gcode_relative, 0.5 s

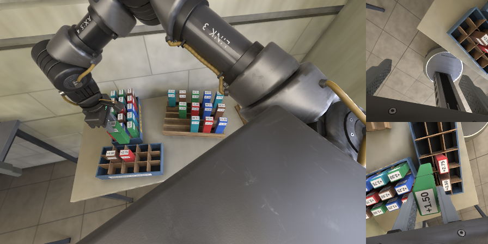R 503 26 1145, 1 0 -100, -86 51 0, 31. L 430 330 1237, 0 0 -100, 0 -100 0, 110. Base. Head -35 57. Camera 107 -40 1618, 44 -31 -84, -57 -82 0

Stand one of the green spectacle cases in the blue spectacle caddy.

T1 G91 G1 X-0.2 Y-0.2 Z-47.2 A0.0 B0.0 C0.0 S25.6
